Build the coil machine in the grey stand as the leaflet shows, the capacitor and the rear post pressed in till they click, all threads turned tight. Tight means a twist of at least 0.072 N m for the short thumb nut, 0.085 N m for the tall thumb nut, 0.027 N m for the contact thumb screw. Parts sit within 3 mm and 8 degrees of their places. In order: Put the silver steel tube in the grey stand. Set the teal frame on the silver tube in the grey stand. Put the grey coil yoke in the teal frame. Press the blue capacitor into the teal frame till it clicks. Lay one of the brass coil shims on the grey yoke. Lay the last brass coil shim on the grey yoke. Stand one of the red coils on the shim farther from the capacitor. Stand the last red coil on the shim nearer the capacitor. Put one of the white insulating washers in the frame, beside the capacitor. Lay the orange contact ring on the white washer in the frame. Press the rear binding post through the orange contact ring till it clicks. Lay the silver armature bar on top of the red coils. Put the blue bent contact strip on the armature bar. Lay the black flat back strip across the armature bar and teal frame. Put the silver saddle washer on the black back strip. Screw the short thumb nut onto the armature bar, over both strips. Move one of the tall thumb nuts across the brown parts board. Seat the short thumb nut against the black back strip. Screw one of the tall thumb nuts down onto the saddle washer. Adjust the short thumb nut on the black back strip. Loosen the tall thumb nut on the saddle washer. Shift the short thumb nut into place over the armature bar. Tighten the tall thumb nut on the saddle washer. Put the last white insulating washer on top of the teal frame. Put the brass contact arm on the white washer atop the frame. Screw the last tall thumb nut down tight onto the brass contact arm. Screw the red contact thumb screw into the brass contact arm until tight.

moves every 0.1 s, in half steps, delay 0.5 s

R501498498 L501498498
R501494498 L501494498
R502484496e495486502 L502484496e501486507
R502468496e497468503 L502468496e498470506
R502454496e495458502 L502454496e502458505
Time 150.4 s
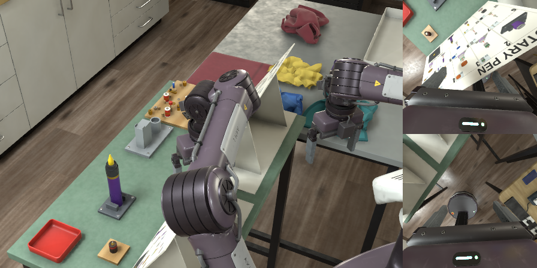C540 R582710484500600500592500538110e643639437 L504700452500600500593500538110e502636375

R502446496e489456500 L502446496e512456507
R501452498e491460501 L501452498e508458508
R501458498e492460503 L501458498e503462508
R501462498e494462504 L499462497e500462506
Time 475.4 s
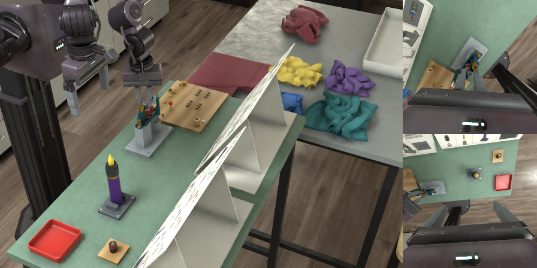C540 R435683504500600500456500410110e360616513 L460726558500600500400500493017e465635631

hold
L499498504500502500500
hold
hold
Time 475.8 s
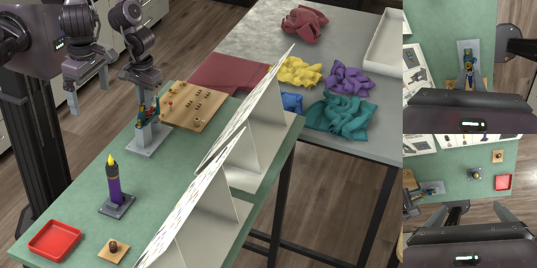C540 R435683504500600500456500410110e359615513 L460726559500600500424500565016e462630631

L499498503
Le494498495
hold
hold
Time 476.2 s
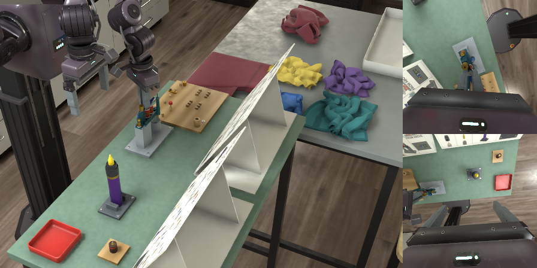C540 R435683504500600500456500410110e360615513 L460726559500600500441500581010e460629631

L499498503500480500500
L499498503500462500500
L499498503500456500500
L499498504500458500500
L499498504500474500500
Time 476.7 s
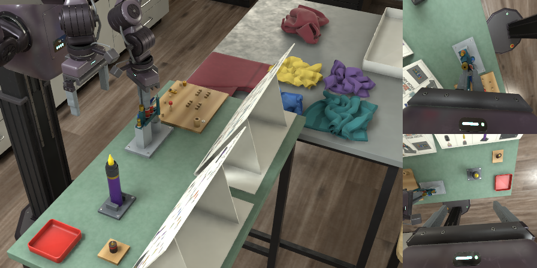C540 R435683504500600500456500410110e359616513 L460726559500600500441500581010e460628630

hold
hold
L499498503499486498500
L499498503499472498500e501504497
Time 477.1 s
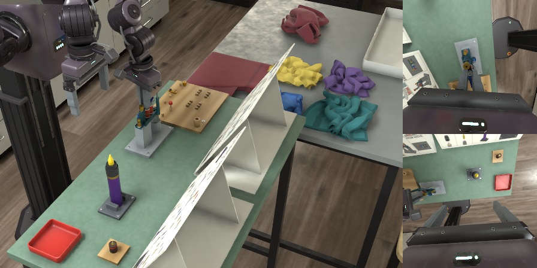C540 R435683504500600500456500410110e359615513 L460726558500600500424500565010e461630630

L499498503500468500500
L499498503500470500500
L499498503498472501500
L499498503498474501500
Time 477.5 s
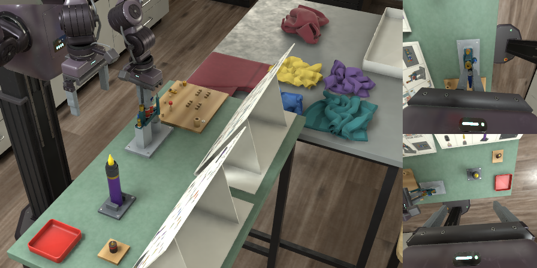C540 R435683504500600500456500410110e359615513 L460726559500600500417499556010e462631631

L499498504500484500500
hold
hold
L499498503500510500500
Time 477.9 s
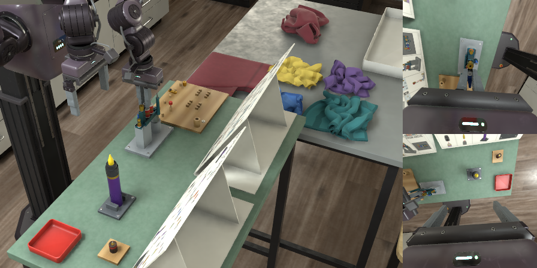C540 R435683504500600500456500410110e359616513 L460726559500600500407500536010e463632631

L499498503500520500500
L499498503500522500500
L499498503500522500500
L499498504499522498500e491490497
